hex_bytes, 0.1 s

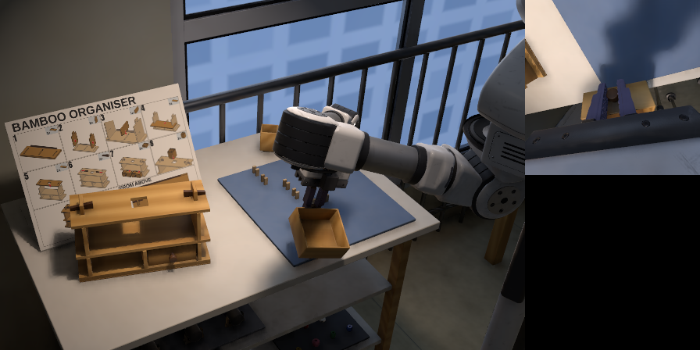R 144 978 1251, -22 97 -14, 92 25 30, 16. Base. Camera 1081, 2 58 82, 100 -3 0

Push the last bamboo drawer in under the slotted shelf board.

7C177480F7F782971AFFF800800800
